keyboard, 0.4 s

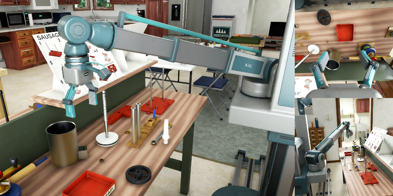R -192 292 651, 0 100 0, -44 0 -90, 86. Base. Camera 603, 0 37 93, 100 0 0

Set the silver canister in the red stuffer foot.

> a33 f28 w61 i4 e12 j2 x43
